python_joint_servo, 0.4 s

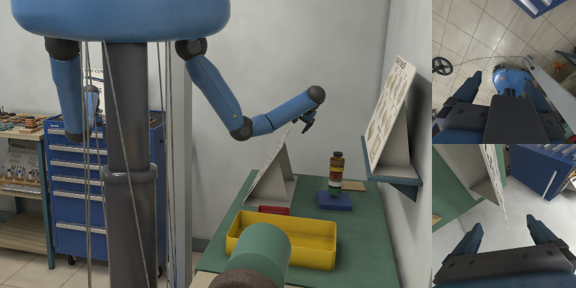R joints 83 26 92 52 -111 -28, 300 -677 1120, 73 12 -67, 32 81 49, 94. L joints -2 17 98 0 -114 2, 523 199 998, 0 0 -100, 0 -100 0, 94. Torso joints 797. Base. Camera -1531 -89 1568, 95 -13 -28, -13 -99 2
right.servo_j([1.454, 0.460, 1.606, 0.908, -1.930, -0.486])
right.gripper.move(0.094)
left.servo_j([-0.037, 0.289, 1.709, 0.000, -1.998, 0.037])
left.gripper.move(0.094)
torso.move(0.797)
base.move(0.000, 0.000, 0.000)

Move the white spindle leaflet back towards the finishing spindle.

right.servo_j([1.465, 0.464, 1.664, 0.911, -1.951, -0.402])
